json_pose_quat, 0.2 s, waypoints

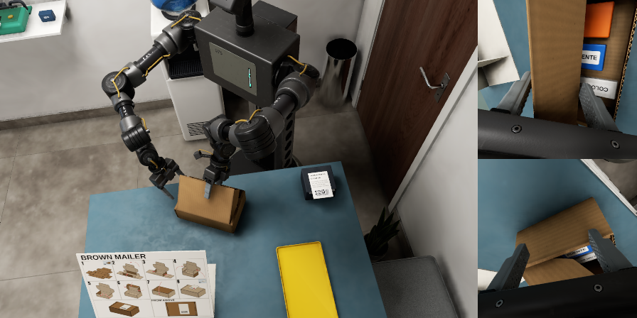R 545 9 86, -6 44 -90, -100 -8 3, 80. L 495 161 149, 49 4 -87, -87 -7 -49, 62. Base. Camera 938 749 1489, -39 -37 -84, -61 79 -7
{"right": {"position": [0.545, 0.009, 0.086], "rotation": [0.143, -0.714, 0.663, 0.176], "gripper": 0.080}, "left": {"position": [0.495, 0.161, 0.149], "rotation": [0.186, -0.712, 0.655, -0.173], "gripper": 0.062}, "base": [0.000, 0.000, 0.000]}

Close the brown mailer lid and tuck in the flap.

{"right": {"position": [0.546, 0.008, 0.072], "rotation": [0.147, -0.717, 0.663, 0.156]}, "left": {"position": [0.495, 0.160, 0.132], "rotation": [0.222, -0.699, 0.649, -0.202], "gripper": 0.049}}
